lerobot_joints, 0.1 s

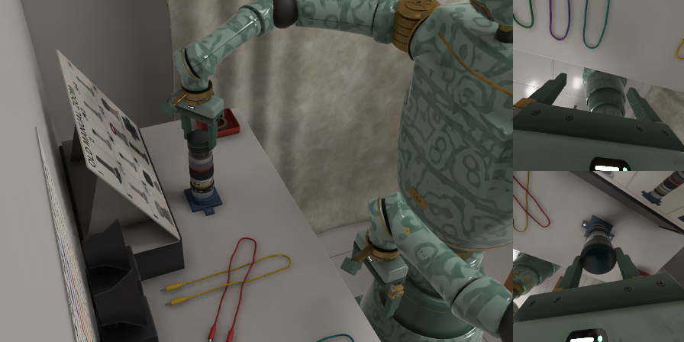R joints 88 50 -87 82 119 -106 -152, 535 -339 1000, -1 0 -100, 60 -80 0, 58. L joints 76 40 -94 125 100 -103 118, 343 136 918, 0 0 -100, 0 -100 0, 110. Torso joints 370. Base. Camera 849 671 1874, -31 -67 -68, -92 40 2
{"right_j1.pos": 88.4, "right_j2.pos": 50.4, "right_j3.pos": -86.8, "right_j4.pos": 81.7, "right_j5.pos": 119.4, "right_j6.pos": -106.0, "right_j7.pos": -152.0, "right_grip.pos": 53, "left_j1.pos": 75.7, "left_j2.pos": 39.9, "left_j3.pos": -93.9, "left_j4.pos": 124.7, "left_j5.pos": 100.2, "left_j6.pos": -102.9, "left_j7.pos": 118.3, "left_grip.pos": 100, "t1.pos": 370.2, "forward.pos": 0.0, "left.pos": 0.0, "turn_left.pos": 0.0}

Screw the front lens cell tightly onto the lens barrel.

{"right_j1.pos": 88.0, "right_j2.pos": 50.2, "right_j3.pos": -86.7, "right_j4.pos": 81.5, "right_j5.pos": 118.9, "right_j6.pos": -105.5, "right_j7.pos": -152.3, "right_grip.pos": 44, "left_j1.pos": 75.6, "left_j2.pos": 40.0, "left_j3.pos": -93.9, "left_j4.pos": 124.7, "left_j5.pos": 100.1, "left_j6.pos": -102.9, "left_j7.pos": 118.3, "left_grip.pos": 100, "t1.pos": 370.2, "forward.pos": 0.1, "left.pos": -0.1, "turn_left.pos": 0.0}
